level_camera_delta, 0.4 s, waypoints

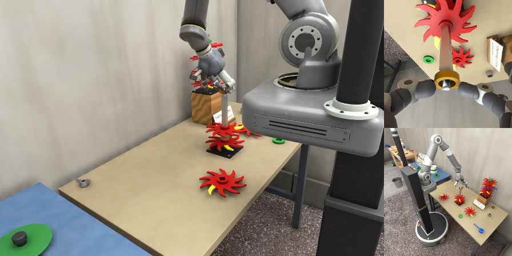R 112 324 1103, 41 87 29, -51 -4 86, 31, tips 0 -30 158, 30 96 176, 0 25 160, -30 94 176. Base. Camera 601, -2 41 91, 100 6 0

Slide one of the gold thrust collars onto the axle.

R500593499500500500485t500509496i500500500m500484493r500500500
